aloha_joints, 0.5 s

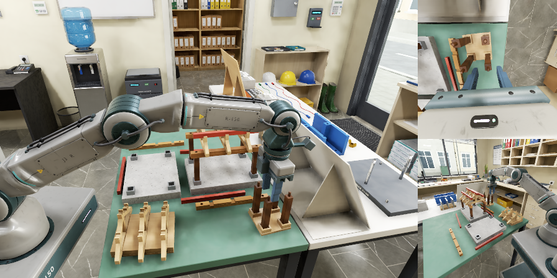R joints -8 57 6 41 -5 82 -7, 739 122 155, 0 0 -100, 34 -94 0, 42. Torso joints 524. Base. Camera 606 -452 637, -6 87 -49, 100 7 0
[-0.140, 0.993, 0.112, 0.723, -0.096, 1.434, -0.130, 0.38, 0.524, 0.000, 0.000, 0.000]

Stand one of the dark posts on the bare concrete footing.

[-0.134, 1.010, 0.110, 0.807, -0.097, 1.333, -0.129, 0.38, 0.524, 0.000, 0.000, 0.000]
